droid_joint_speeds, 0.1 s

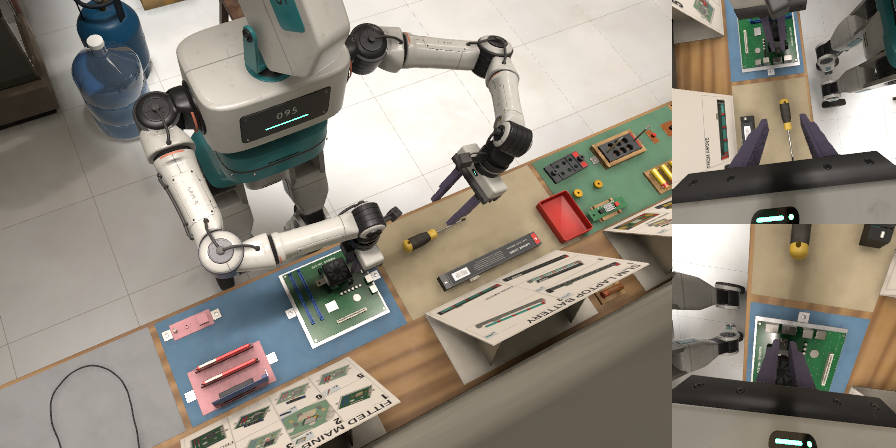R joints 79 2 -86 86 -101 92 -6, 412 62 62, 0 1 -100, 100 -2 0, 18. L joints 71 70 -57 107 -75 94 -51, 415 292 184, 0 -34 -94, -100 -1 0, 59. Torso joints 349. Base. Camera 770 -302 1335, -34 27 -90, 46 89 9

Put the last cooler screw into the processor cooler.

[0.22, 0.13, 0.17, 0.28, 0.14, 0.18, 0.12, 0.86, 0.00, 0.00, 0.00, 0.01, 0.00, 0.00, 0.01, 0.54, 0.000, 0.000, 0.000, 0.00]
